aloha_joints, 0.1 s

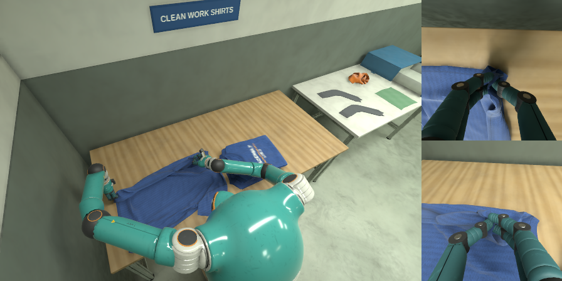R joints 46 26 -47 113 4 -81 144, 528 -28 89, 77 17 -61, 21 -98 0, 0, tips 0 -5 146, 12 2 147, -12 6 147. L joints 77 69 -80 62 -81 76 6, 529 469 57, -5 1 -100, 100 -3 -5, 0, tips 0 7 146, 12 -4 148, -12 -5 147. Torso joints 476. Base. Camera -116 265 1099, 55 -34 -76, -48 -88 4
[1.344, 1.206, -1.398, 1.075, -1.419, 1.330, 0.110, 0.00, 0.000, 0.007, 0.146, 0.012, -0.004, 0.148, -0.012, -0.005, 0.147, 0.798, 0.453, -0.816, 1.976, 0.064, -1.409, 2.511, 0.00, 0.000, -0.005, 0.146, 0.012, 0.002, 0.147, -0.012, 0.006, 0.147, 0.476, 0.000, 0.000, 0.000]

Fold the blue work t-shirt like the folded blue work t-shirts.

[1.355, 1.209, -1.389, 1.065, -1.421, 1.324, 0.102, 0.00, 0.000, -0.023, 0.127, 0.012, 0.021, 0.133, -0.012, 0.017, 0.135, 0.855, 0.447, -0.771, 1.916, 0.139, -1.402, 2.464, 0.00, 0.000, 0.023, 0.127, 0.012, -0.021, 0.134, -0.012, -0.018, 0.134, 0.476, 0.000, 0.000, 0.000]
